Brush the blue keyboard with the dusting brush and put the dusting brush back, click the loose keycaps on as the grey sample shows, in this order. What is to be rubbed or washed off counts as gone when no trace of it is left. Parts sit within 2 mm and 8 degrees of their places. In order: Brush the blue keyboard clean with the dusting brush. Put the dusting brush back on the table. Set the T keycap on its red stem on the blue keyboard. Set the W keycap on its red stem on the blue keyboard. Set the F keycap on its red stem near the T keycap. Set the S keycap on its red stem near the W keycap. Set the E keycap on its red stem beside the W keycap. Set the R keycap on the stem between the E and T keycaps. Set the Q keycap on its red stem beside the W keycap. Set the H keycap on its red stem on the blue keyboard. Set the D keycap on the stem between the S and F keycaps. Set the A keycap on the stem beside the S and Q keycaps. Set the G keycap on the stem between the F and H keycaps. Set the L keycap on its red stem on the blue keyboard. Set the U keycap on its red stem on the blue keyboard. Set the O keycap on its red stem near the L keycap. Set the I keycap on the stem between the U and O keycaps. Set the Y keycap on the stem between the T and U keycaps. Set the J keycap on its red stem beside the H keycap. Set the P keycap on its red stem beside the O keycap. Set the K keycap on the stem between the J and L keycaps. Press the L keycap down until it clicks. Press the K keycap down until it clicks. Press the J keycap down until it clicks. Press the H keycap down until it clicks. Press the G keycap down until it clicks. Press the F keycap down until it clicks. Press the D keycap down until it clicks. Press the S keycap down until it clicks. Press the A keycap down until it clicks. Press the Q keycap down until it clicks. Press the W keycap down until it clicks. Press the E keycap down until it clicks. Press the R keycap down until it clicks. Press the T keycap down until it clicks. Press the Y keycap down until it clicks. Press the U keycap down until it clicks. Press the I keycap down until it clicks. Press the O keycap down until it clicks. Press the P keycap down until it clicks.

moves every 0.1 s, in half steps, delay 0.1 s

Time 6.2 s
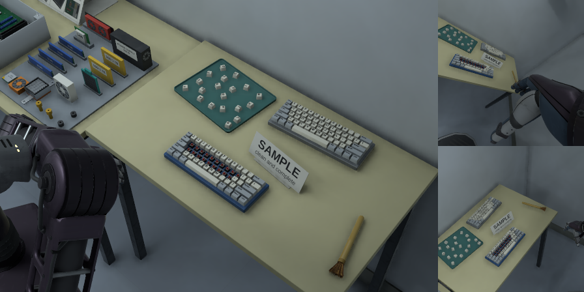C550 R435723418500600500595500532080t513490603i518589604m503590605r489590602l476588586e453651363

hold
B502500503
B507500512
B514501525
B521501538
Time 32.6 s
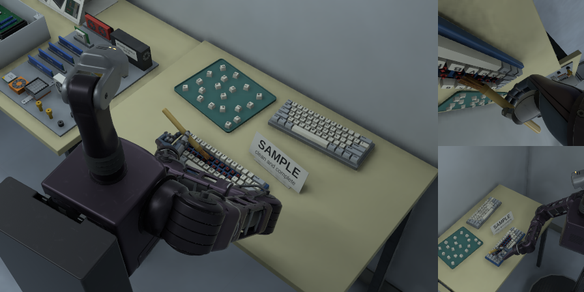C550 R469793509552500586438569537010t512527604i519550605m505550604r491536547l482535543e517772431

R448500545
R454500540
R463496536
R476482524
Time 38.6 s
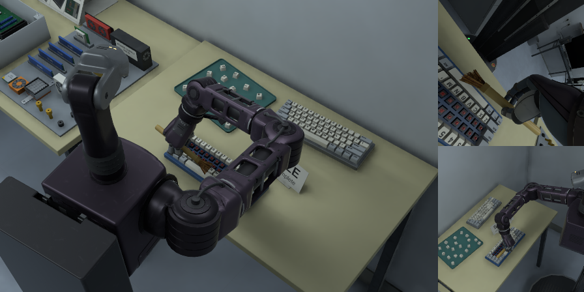C550 R471789493492594532439521423010t514528604i520550605m505550604r491536547l482535543e529733450

hold
hold
Rt502525489i499487495
R508500495498504500500
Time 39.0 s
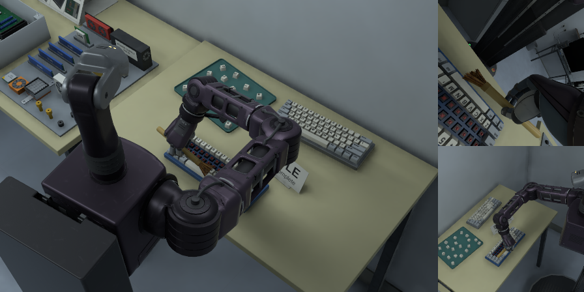C550 R471789492492595530440520423010t514528604i519551605m505550604r491536547l482535543e529733450

R525500486498510500500e527482485
R553500469494520501500e553460469
R586502452492532501500t502524490e577456445
R609504438488542501500
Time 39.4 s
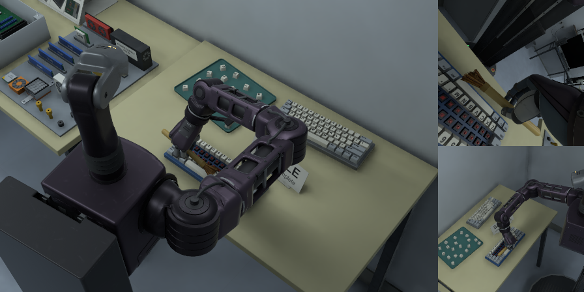C550 R476789490494596529435518427010t514528604i520550605m505550604r491536547l482535543e534729447

R622504430488550503500
R626504426486550503500e584496384
R628504426486550503500t502523490i498488495e573490377
R626504430486550505500e557494378
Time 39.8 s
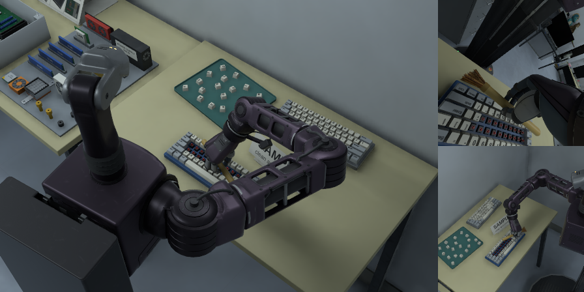C550 R503790474501598521412511453010t513528604i520550605m505550604r491536547l482535543e555726422

R626506430487550507500t502522491m500490495e545498377
R628506428489550507500t502523490e533496378
R630506428489550507500e522496388
R630506428489550507500e512496396
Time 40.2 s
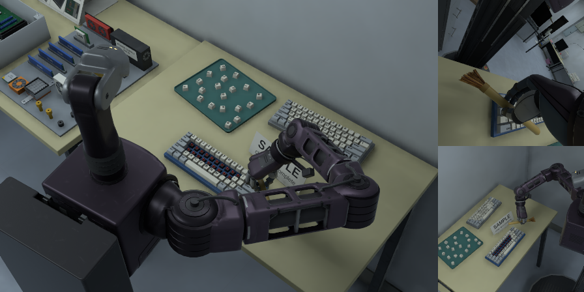C550 R529792460502599513401504486010t513527604i520550605m506550604r491536547l482535543e562725397

R626504430491550509500e506492411
R628504428493550509500
R630504428493550511500
R622512430493548511500
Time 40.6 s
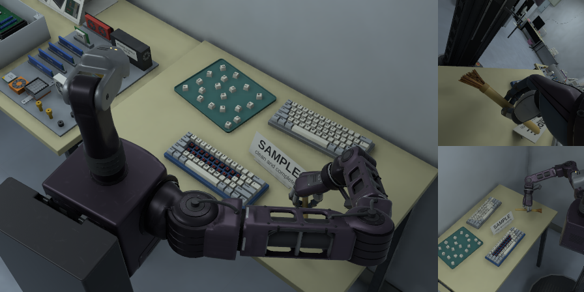C550 R555793445498600507402497520010t513528604i520550605m506550604r491536547l482535543e563724381

R607522440495542509500
R578540457496530504500
R548558473496518502500
R519568490498508500500
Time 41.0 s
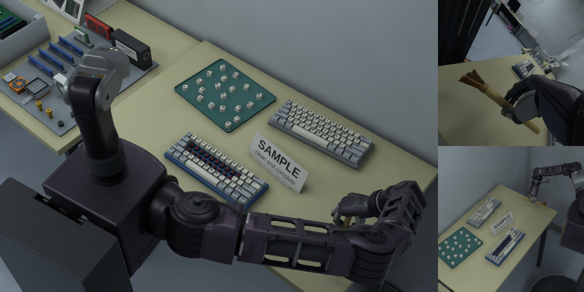C550 R573797435494600505410492544010t513528604i520550605m506550604r491536547l482535543e562727378

R506562497
R498548500
R496532500
R496520500
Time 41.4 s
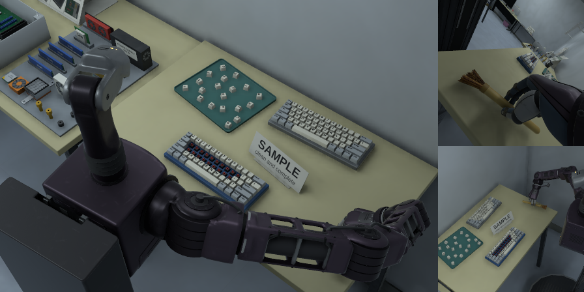C550 R576809433493600504412492547010t513528604i520550605m506550604r491536547l482535543e561733383

R498512500
R498508500
hold
hold
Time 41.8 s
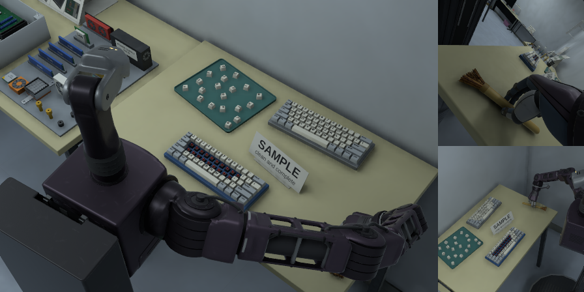C550 R576812433493600504412492547010t513528604i520550605m506550604r491536547l482535543e561736385

hold
Rt501512496i498494498m499495498
Rt501500500i500499500m500499500
Rt500498500i500502500m500502500
Rt500496500i501504500m500504500
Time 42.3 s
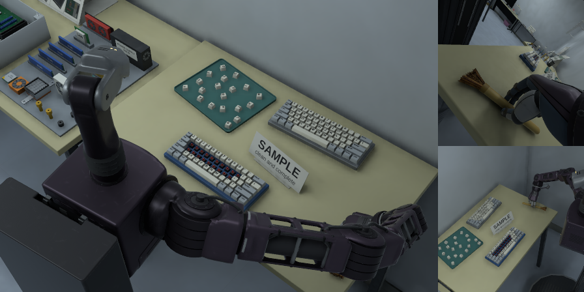C550 R576812433493600504412492547012t513526604i520551605m506551605r491536547l482535543e561735385

Rt500492500i500510500m500509500r500500501l500500501
Rt499491500m500509500r500500503l500500503
Rt499491500m500506500r500499504l501498504
Rt499493500r501497504l500499503
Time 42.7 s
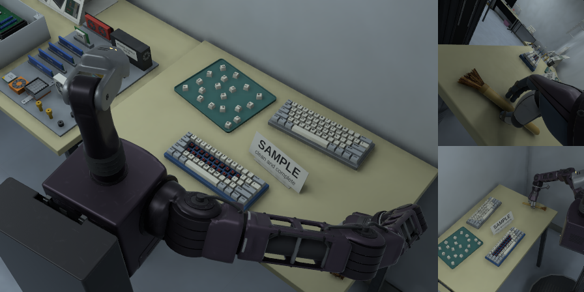C550 R576812433494600504412492547030t513518604i520560605m506561605r491536550l482534546e561735385

R498496500r500498504l501498503
R498492500m499500501r500499504
R498480500t500500501r500500502l501499502
R498462500t500503500r500500501
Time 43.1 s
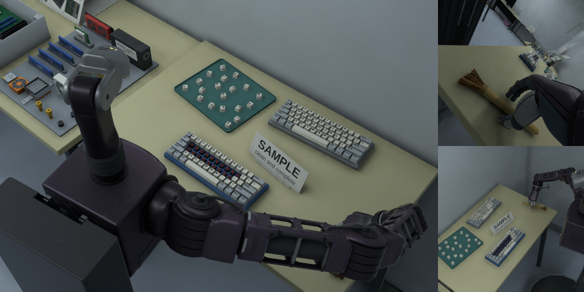C550 R576811433493600504412492547035t512514604i520561605m505561605r492533555l482532549e561735384

R498442500498500496500t500504500l500500501
R496424502495500492500r500500501e505452467
R496424500495500490500e505450471
R496436500495500492500e502464476
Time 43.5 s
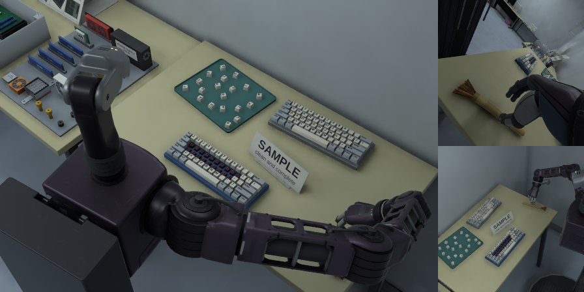C550 R576798434498600502412497547031t512517604i520561605m505561606r492533555l482532550e562726378

R496460500
R498480500498500498500
hold
hold
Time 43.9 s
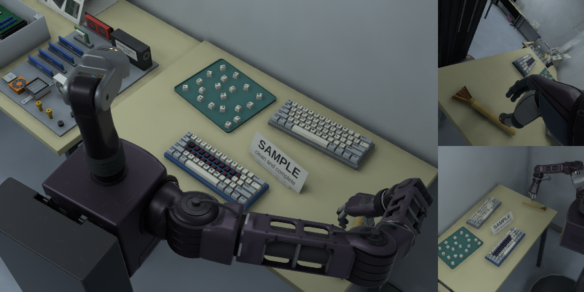C550 R576793433500600500412500547031t512517604i520561605m505561606r492533556l482532550e562724376

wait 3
R496500502
hold
hold
R496498500
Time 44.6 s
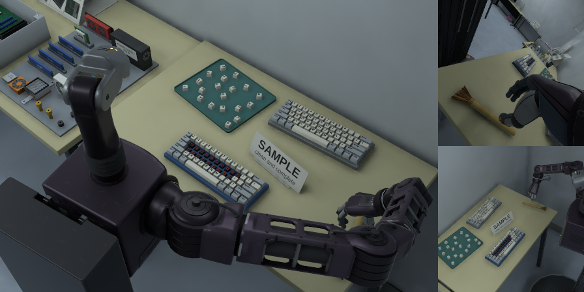C550 R576793434500600500412500547031t512517604i520561605m505561606r492533556l482532550e562724376

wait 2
Rt500499501i499502501m500499499
Rt500494501i498508502m499492495
Rt500484501i496518501m499479481
Rt500477499i494522499m500479469
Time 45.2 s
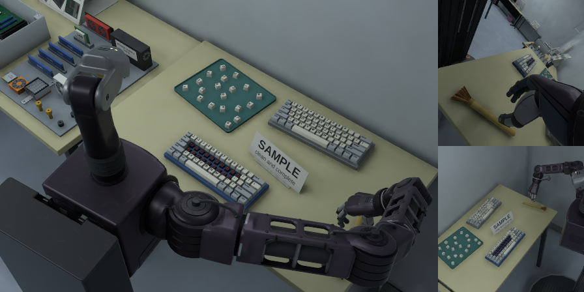C550 R575793434500600500412500547037t512511606i518571607m504550598r492533556l482532550e562724376

Rt501479498i495518497m501486467
Rm501495480
Rm500500490
Ri499503499m500500496
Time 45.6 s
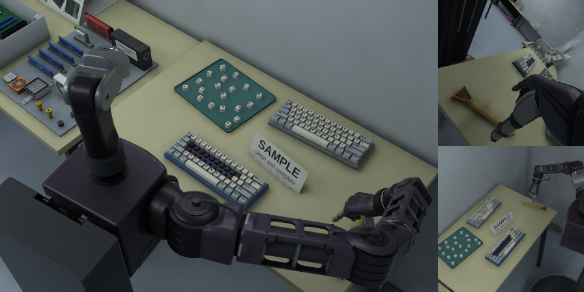C550 R575793434500600500412500547058t513490604i513586605m505536565r492533556l482532550e562724376

Rt500499500m500500497
R498496500
R498486500e500486500
R498470500e500474500
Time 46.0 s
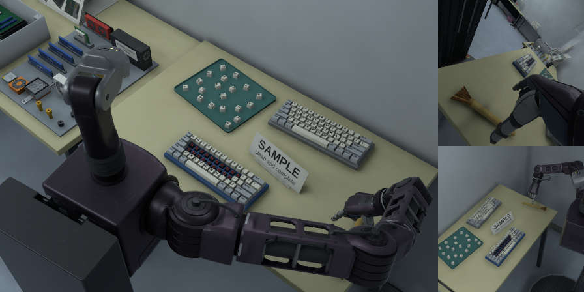C550 R576792434500600500412500547061t513489603i513589604m505536562r492533556l482532550e562723376

R498454500e500460498
R498452498e500460498
R498452500e500458498
R498462500e498462498
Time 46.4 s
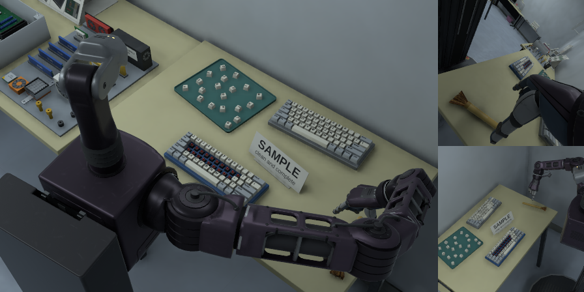C550 R576784434500600500412500547061t513489603i513589604m505536562r492533556l482532550e562717375

R498458500e500460500
R498458500e498458498
R498454500e500456500
R498460500e500462502
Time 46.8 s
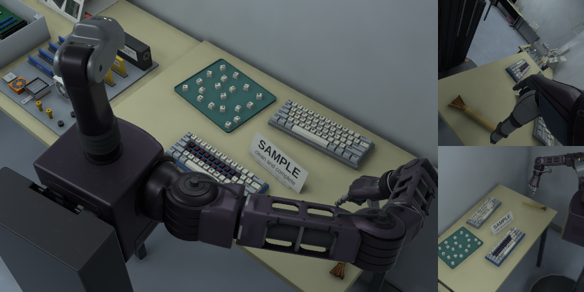C550 R576776434500600501412500547061t513489603i513589604m505536562r492533556l482532550e562709375

R498460500e498458498
R498456500e498456500
R496454500e500452500
R496460500e500460502
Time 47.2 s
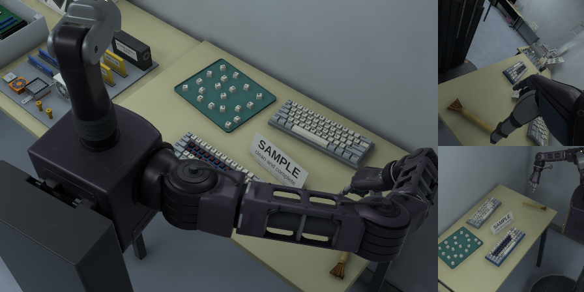C550 R576767434500600500412500547061t513489603i513589604m505536562r492533556l482532550e562701375

R498472500e500466504
R498486500
hold
hold
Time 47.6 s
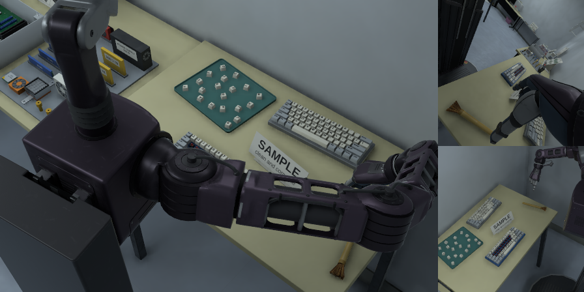C550 R576763434500600500412500547061t513489603i513589604m505536562r492533556l482532550e562694376

R498496500
hold
hold
B501500503
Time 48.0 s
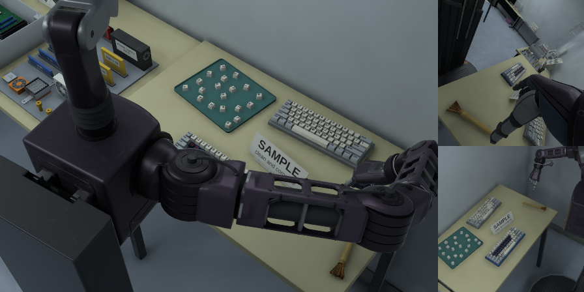C550 R576763434500600500412500547061t513489603i513589604m505536562r492533556l482532550e562694376

B504501511
B507502522
B511502533
B515503543
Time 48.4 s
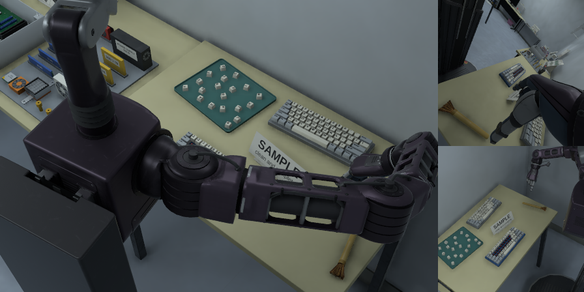C550 R574763441500600501410500543061t513489603i513589604m505536562r492533556l482532550e563694381

B518504553
B521505562
B523505569
B525506576
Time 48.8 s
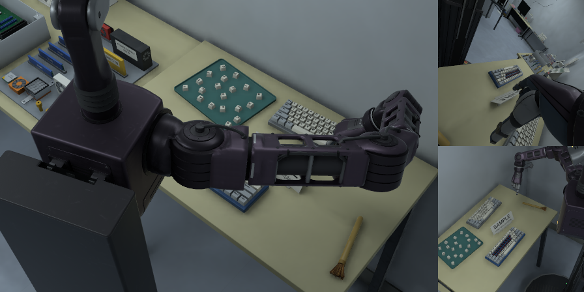C550 R566763473500600501403500526061t513489603i513589604m505536562r492533556l482532550e566694414

B526507579
B527508583
B528507583
B528507583
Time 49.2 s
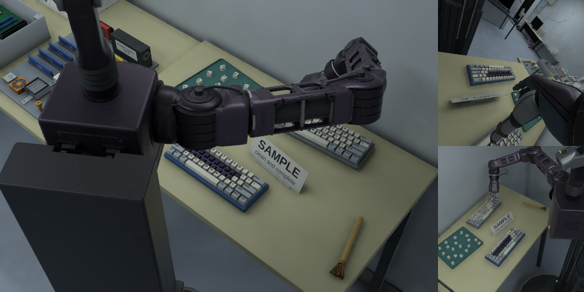C550 R547763511500600500400500503061t513489603i513589604m505536562r492533556l482532550e561694453

B527507582
B526507579
B524506574
B522505566
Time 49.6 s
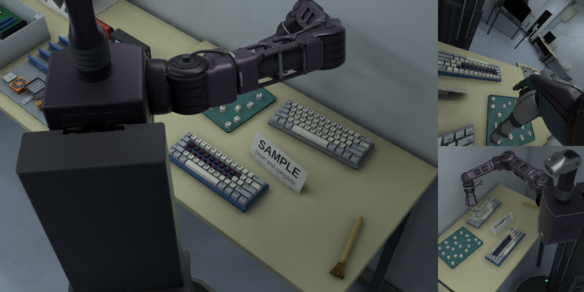C550 R521763543500600500402500480061t513489603i513589604m505536562r492533556l482532550e547694489

B519505559
B517504550
B514503540
B510502530
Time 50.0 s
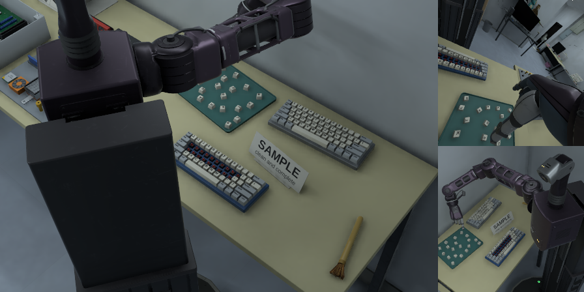C550 R500763560500600500406500466061t513489603i513589604m505536562r492533556l482532550e534694511

B506501518
hold
hold
Rt500503501i500499500 B500500500
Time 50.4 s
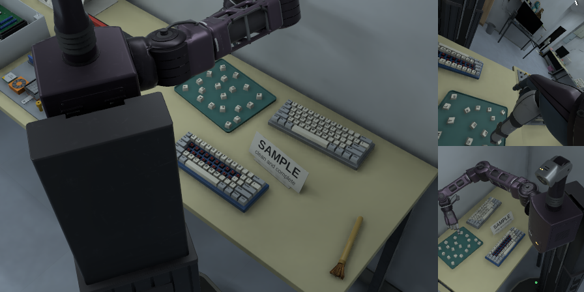C550 R495763563500600500407500463061t513489603i513589604m505536562r492533556l482532550e531694515

R498494498500502500500t500514501i500488501
R498490498500506500500i500488501
R502494496500524500500t500511500i500485501
R507506491500546500500t500510499i500486500
